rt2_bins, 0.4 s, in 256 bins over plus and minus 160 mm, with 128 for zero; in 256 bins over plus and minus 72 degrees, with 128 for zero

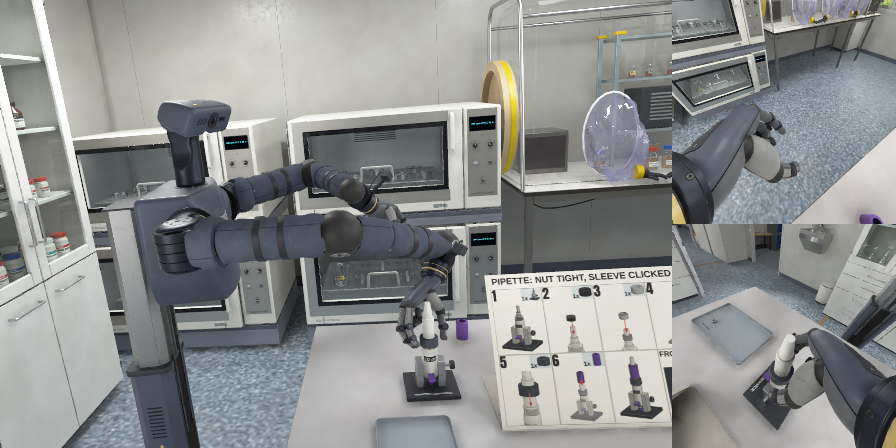R 571 -256 1024, 12 -45 -88, -97 -25 0, 56, tips 14 11 124, 24 81 126, 7 81 126, -10 41 60, -22 40 54. L 610 168 1143, 53 -22 -82, -38 -92 0, 32, tips 15 -14 125, 15 -79 126, 6 -44 74, -9 -41 66, -21 -39 59. Base. Camera 359 -1232 1554, 3 97 -25, 100 -5 -8

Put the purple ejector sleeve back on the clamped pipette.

0 124 147 139 128 128 128 109 128 128 128 128 128 128 128 128 128 128 129 128 128 128 129 128 128 128 128 128 128 169 128 128 128 128 128 128 128 128 128 128 128 128 128 128 128 128 128 128
